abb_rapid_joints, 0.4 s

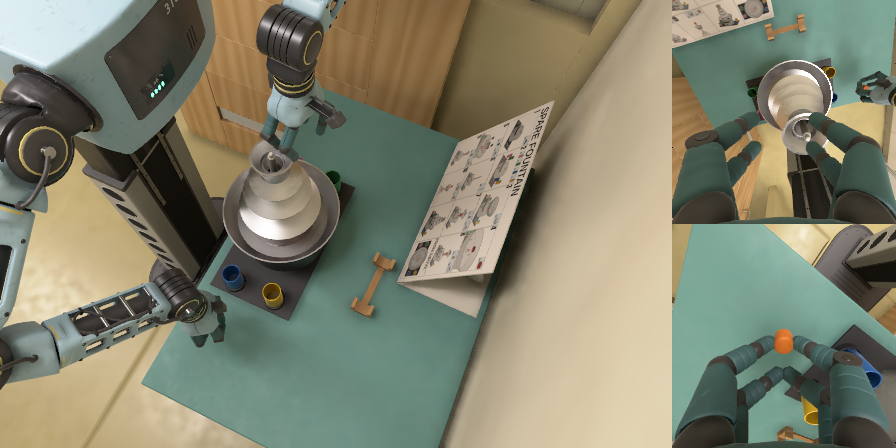R joints 20 72 -79 121 34 -53 -59, 248 -272 79, 6 4 -100, -57 82 0, 15, tips 19 -16 131, 19 15 131, -19 5 128, -19 -7 128. L joints 111 26 -100 124 -74 79 -10, 318 26 411, 0 -1 -100, -26 -97 0, 50, tips 19 33 131, 19 -33 131, -19 -34 131, -19 33 131. Torso joints 860. Base. Camera 570 -400 1143, -16 38 -91, 91 42 1
T_ROB_R: MoveAbsJ [19.7,72.2,-79.4,121.1,33.5,-52.8,-58.6], vmax, fine, tool0;
T_ROB_R: g_MoveTo 14.5;
T_ROB_R: Set_thumb [19.0,-15.5,130.8];
T_ROB_R: Set_index [18.6,15.2,130.9];
T_ROB_R: Set_middle [-18.6,4.8,127.7];
T_ROB_R: Set_ring [-18.6,-7.3,127.6];
T_ROB_L: MoveAbsJ [111.4,25.9,-99.6,123.6,-74.1,79.2,-10.2], vmax, fine, tool0;
T_ROB_L: g_MoveTo 50.1;
T_ROB_L: Set_thumb [18.6,33.2,130.8];
T_ROB_L: Set_index [18.6,-33.1,131.1];
T_ROB_L: Set_middle [-18.6,-33.6,131.0];
T_ROB_L: Set_ring [-18.6,33.3,131.0];
Set_torso [860.3];
Set_base [0.0,0.0,0.0];

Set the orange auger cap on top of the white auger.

T_ROB_R: MoveAbsJ [34.6,66.3,-73.3,121.5,52.1,-68.0,-81.1], vmax, fine, tool0;
T_ROB_R: g_MoveTo 0.5;
T_ROB_R: Set_thumb [19.0,-5.0,127.0];
T_ROB_R: Set_index [18.6,-2.3,123.9];
T_ROB_R: Set_middle [-18.6,-1.9,124.7];
T_ROB_R: Set_ring [-18.6,-0.5,124.4];
T_ROB_L: MoveAbsJ [109.1,34.9,-102.9,111.5,-76.5,82.6,-30.8], vmax, fine, tool0;
T_ROB_L: g_MoveTo 50.2;
T_ROB_L: Set_thumb [18.6,33.7,131.5];
T_ROB_L: Set_index [18.6,-33.6,131.9];
T_ROB_L: Set_middle [-18.6,-33.7,131.1];
T_ROB_L: Set_ring [-18.6,34.1,130.7];
Set_torso [859.3];
Set_base [-0.1,-0.1,0.0];
